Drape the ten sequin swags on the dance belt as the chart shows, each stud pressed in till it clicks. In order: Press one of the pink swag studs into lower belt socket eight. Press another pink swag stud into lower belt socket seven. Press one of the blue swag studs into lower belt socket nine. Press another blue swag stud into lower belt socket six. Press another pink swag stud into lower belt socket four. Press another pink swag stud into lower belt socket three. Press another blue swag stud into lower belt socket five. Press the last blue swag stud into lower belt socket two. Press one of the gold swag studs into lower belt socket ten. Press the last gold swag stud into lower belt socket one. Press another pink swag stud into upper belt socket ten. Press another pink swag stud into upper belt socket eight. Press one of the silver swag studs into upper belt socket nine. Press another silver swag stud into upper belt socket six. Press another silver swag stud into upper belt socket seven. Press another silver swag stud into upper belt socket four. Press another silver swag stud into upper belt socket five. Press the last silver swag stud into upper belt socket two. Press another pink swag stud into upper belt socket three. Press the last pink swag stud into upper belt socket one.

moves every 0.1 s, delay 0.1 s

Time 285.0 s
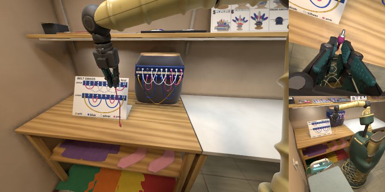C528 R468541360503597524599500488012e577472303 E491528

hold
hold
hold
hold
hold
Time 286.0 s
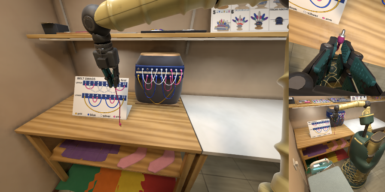C528 R468541360503597524599500488012e577472303 E491528

hold
hold
hold
hold
hold
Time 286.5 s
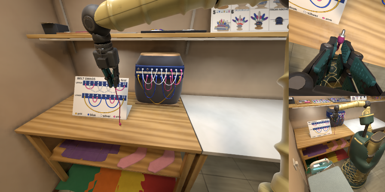C528 R468541360503597524599500488012e577472303 E491528

R507498505
R516497510
R525496515e520505502
R531495518501500500500e525507502
R535494519503500499500e528506497
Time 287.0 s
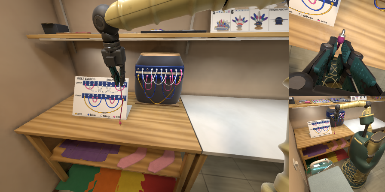C528 R476540365502597524599501489012e583473304 E491528

R539495518506500499500e530504491
R547499519511500498500e537503484
R552503524514500498500e539505482
R542507538512500498500e528509495
R528511553508501499500e511512512
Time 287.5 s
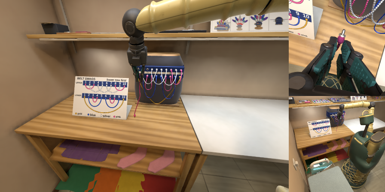C528 R498539375504592538599500489012e602476298 E491528

R515511562504501499500e497512523
R509508561e490513527
R507505553e489512525
R504505544e490511521
R502505533
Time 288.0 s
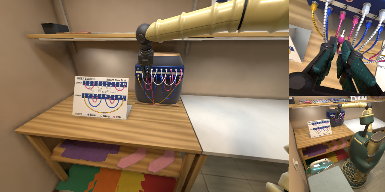C528 R509544408505590544599500488012e602484309 E491528

R501504523
R500502511
hold
hold
R499499500
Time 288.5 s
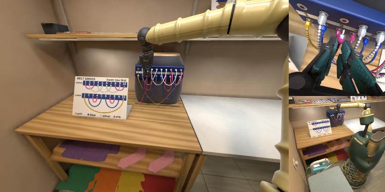C528 R509545416505589545599500488012e599486314 E491528

hold
hold
R499500500500500500507
R498498503
R498496507
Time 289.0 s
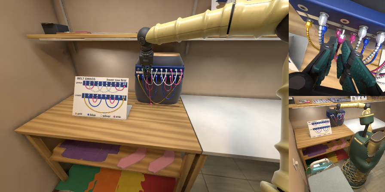C528 R509545416505589545599500488012e599486315 E491528

R498497508
R499499507
hold
R500499501501499500500
hold
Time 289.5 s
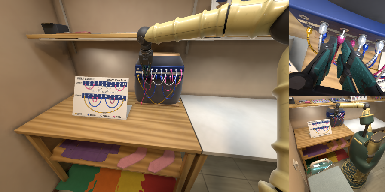C528 R509544420505589545599500488012e597487316 E491528

hold
hold
hold
R500498501
hold
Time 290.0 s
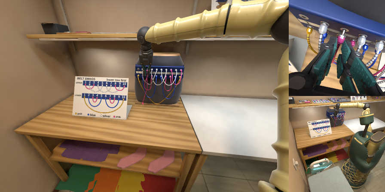C528 R509544420505589545599500489012e597487316 E491528

R500496501
R500494501
R499492501e500500500
R499492501501500500505
R500496501
